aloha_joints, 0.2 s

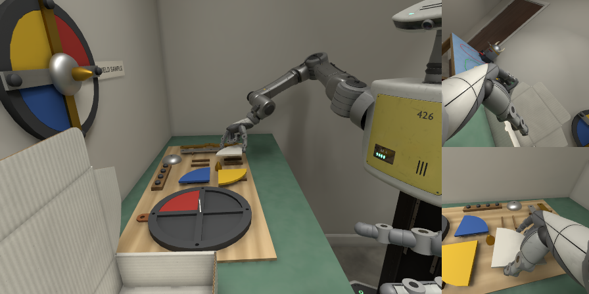R joints 91 130 -116 122 -106 22 -105, 420 -514 76, 35 42 -84, 73 -68 -4, 59, tips 10 0 134, 16 103 136, 7 48 69, -11 45 62. L joints 5 29 26 144 -152 59 -81, 538 296 250, 81 -59 2, -58 -81 -9, 104, tips 9 10 133, 25 -112 135, 6 -113 135, -11 -113 131. Torso joints 653. Base. Camera 747 447 452, -26 -90 -34, -96 29 -4
[0.083, 0.501, 0.449, 2.512, -2.650, 1.024, -1.412, 1.00, 0.009, 0.010, 0.133, 0.025, -0.112, 0.135, 0.006, -0.113, 0.135, -0.011, -0.113, 0.131, 1.583, 2.275, -2.026, 2.122, -1.849, 0.382, -1.841, 0.57, 0.010, 0.000, 0.134, 0.016, 0.103, 0.136, 0.007, 0.048, 0.069, -0.011, 0.045, 0.062, 0.653, 0.000, 0.000, 0.000]

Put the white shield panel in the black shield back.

[0.084, 0.501, 0.447, 2.509, -2.651, 1.023, -1.413, 1.00, 0.009, 0.010, 0.133, 0.025, -0.112, 0.135, 0.006, -0.113, 0.135, -0.011, -0.113, 0.131, 1.679, 2.244, -1.899, 2.259, -2.062, 0.763, -1.417, 0.42, 0.009, 0.007, 0.135, 0.017, 0.096, 0.137, 0.007, 0.048, 0.069, -0.011, 0.046, 0.062, 0.653, 0.000, 0.000, 0.000]
